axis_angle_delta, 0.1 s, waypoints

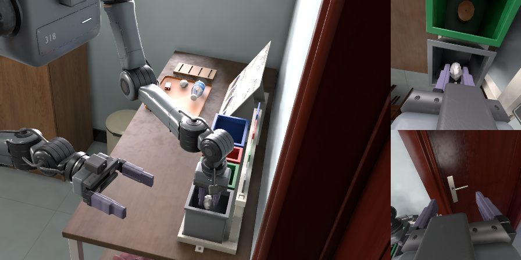R 438 -246 1168, 100 0 -4, 0 -100 0, 94. L 497 52 915, -1 1 -100, 97 24 0, 30. Base. Camera 775 -765 1797, -31 74 -59, 89 44 9

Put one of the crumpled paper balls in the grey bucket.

right position: 0.0 0.0 0.0
left position: 0.0 0.0 -4.3; rotation: -0.14 -0.41 0.90 1.4; gripper: 2.2
base: 0.0 0.0 0.0
